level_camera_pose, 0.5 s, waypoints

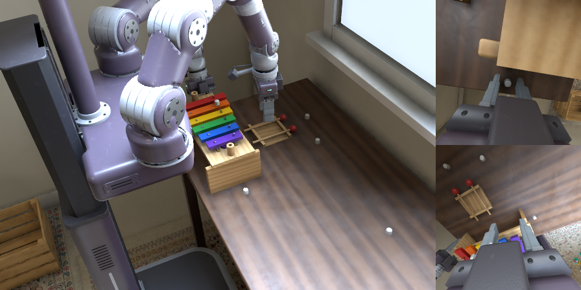R 60 819 1082, 0 100 0, 12 0 -99, 48. L -144 1001 1358, 11 95 -30, -93 -1 -37, 36. Base. Camera 1743, -7 65 76, 100 10 0
R515705520500600500512500401048 L464750589511595470407499463036 B500500500

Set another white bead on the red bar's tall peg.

L464751590511595471407499463000
